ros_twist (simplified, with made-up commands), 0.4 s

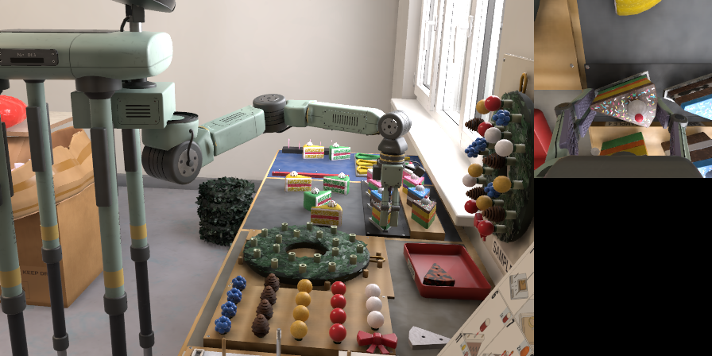R 783 67 39, 0 0 -100, 17 99 0, 88. Base. Camera 412 -1306 553, 3 96 -29, 100 -3 1

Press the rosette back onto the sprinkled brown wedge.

twist: {linear: {x: 0.000, y: 0.000, z: 0.010}, angular: {x: 0.00, y: 0.00, z: 0.00}}
gripper: {position: 0.098}
cmd_vel: {linear: {x: 0.000, y: 0.000}, angular: {z: 0.000}}
